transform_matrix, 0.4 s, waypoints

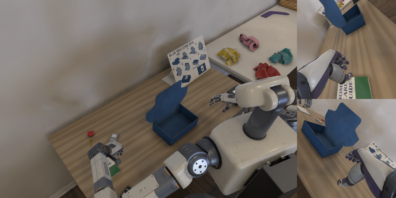R 469 -245 133, 24 24 -94, 66 67 34, 80, tips 15 0 124, 22 94 126, 4 94 126, -13 95 121, -27 92 108. L 394 451 79, 1 -2 -100, -63 78 -2, 24, tips 15 -24 124, 21 -70 126, 4 -55 126, -12 -64 122, -28 -76 109. Base. Camera -231 522 1169, 65 -26 -72, -37 -93 1
right matrix: -0.713 0.657 0.243 0.469 0.701 0.670 0.244 -0.245 -0.003 0.344 -0.939 0.133; gripper: 0.080; thumb: 0.015 0.000 0.124; index: 0.022 0.094 0.126; middle: 0.004 0.094 0.126; ring: -0.013 0.095 0.121; little: -0.027 0.092 0.108
left matrix: -0.778 -0.628 0.013 0.394 -0.628 0.778 -0.021 0.451 0.003 -0.024 -1.000 0.079; gripper: 0.024; thumb: 0.015 -0.024 0.124; index: 0.021 -0.070 0.126; middle: 0.004 -0.055 0.126; ring: -0.012 -0.064 0.122; little: -0.028 -0.076 0.109
base: 0.000 0.000 0.000

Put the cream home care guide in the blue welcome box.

right matrix: -0.713 0.657 0.243 0.469 0.701 0.670 0.244 -0.246 -0.002 0.344 -0.939 0.133; gripper: 0.079; thumb: 0.016 0.000 0.124; little: -0.028 0.095 0.107
left matrix: -0.783 -0.622 0.014 0.395 -0.622 0.783 -0.018 0.450 0.000 -0.023 -1.000 0.079; gripper: 0.010; thumb: 0.015 -0.031 0.124; index: 0.021 -0.060 0.126; middle: 0.004 -0.051 0.126; ring: -0.012 -0.054 0.122; little: -0.028 -0.068 0.109
base: 0.000 -0.001 0.000
